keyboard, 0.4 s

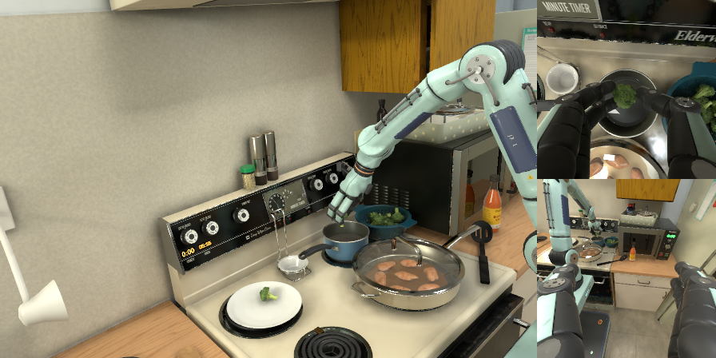R 1073 229 738, -64 35 68, 73 1 68, 152, tips 0 -92 177, 15 90 178, -15 90 178. L 181 550 1184, -32 89 31, 69 0 72, 29, tips 0 26 176, 15 -27 179, -15 -23 177. Camera 688, -3 33 95, 99 10 0

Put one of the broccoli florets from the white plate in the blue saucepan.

L> f5 x14
